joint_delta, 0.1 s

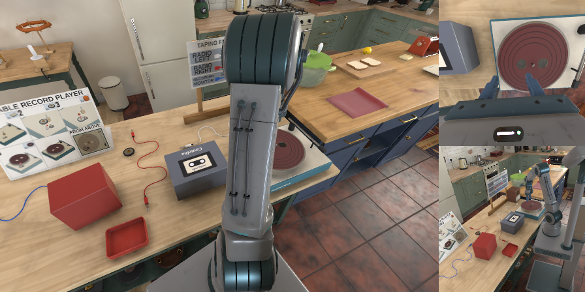R joints 31 20 -21 108 9 54 -49, 365 -347 216, 0 0 -100, -13 -99 0, 60. Torso joints 563. Base. Camera -9 106 735, 57 -37 -73, -55 -84 0

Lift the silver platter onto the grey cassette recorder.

R552559503450527491452500 B500500500
